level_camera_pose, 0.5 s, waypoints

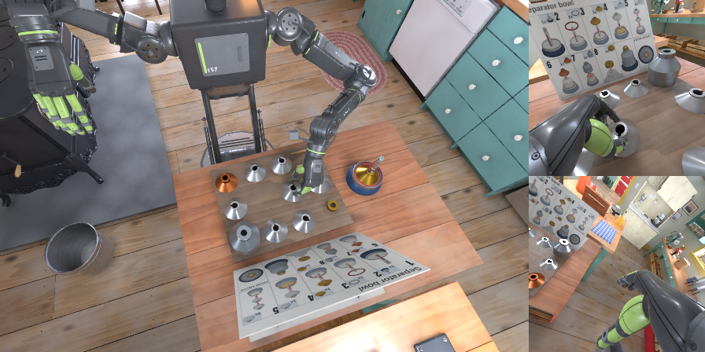R -390 445 388, 0 100 0, 19 0 -98, 96, tips 15 -12 123, 21 106 124, 4 106 125, -13 107 122, -28 104 102. L 114 784 343, -44 89 -12, -24 1 97, 16, tips 16 -24 124, 15 -67 125, 7 -43 68, -9 -41 61, -21 -40 55. Base. Camera 827, 1 90 44, 100 -1 0
R403611347500600500519500402096t500500500i500500500m500500500r500500500l500500500 L528696336456589488476501597016t500500500i500500500m500500500r500500500l500500500 B500500500

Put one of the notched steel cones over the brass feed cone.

L528693336456589488476501597001t501493499i501506499m500500497r499499498l500499498
